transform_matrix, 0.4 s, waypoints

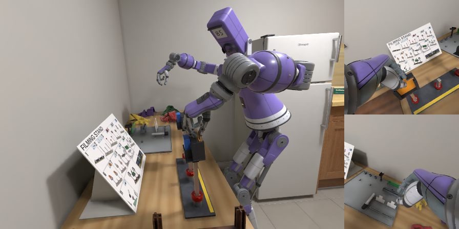R 528 -292 1161, 0 25 -97, 100 0 -1, 12, tips 15 34 124, 23 61 126, 6 60 125, -10 41 66. L 435 581 1078, 1 -23 -97, -100 8 -3, 2, tips 15 -38 125, 23 -56 125, 6 -54 126, -10 -43 56. Base. Camera 527 1127 1283, -3 -97 -25, -100 5 -6
right matrix: 0.006 1.000 -0.004 0.528 0.967 -0.004 0.254 -0.292 0.254 -0.005 -0.967 1.161; gripper: 0.012; thumb: 0.015 0.034 0.124; index: 0.023 0.061 0.126; middle: 0.006 0.060 0.125; ring: -0.010 0.041 0.066
left matrix: -0.080 -0.997 0.007 0.435 -0.970 0.076 -0.230 0.581 0.228 -0.025 -0.973 1.078; gripper: 0.002; thumb: 0.015 -0.038 0.125; index: 0.023 -0.056 0.125; middle: 0.006 -0.054 0.126; ring: -0.010 -0.043 0.056
base: 0.000 0.000 0.000

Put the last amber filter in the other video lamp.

right ring: -0.010 0.040 0.065
left matrix: -0.079 -0.997 0.007 0.435 -0.970 0.076 -0.230 0.581 0.229 -0.025 -0.973 1.078; gripper: 0.013; thumb: 0.015 -0.033 0.124; index: 0.023 -0.061 0.125; middle: 0.006 -0.061 0.125; ring: -0.010 -0.041 0.062
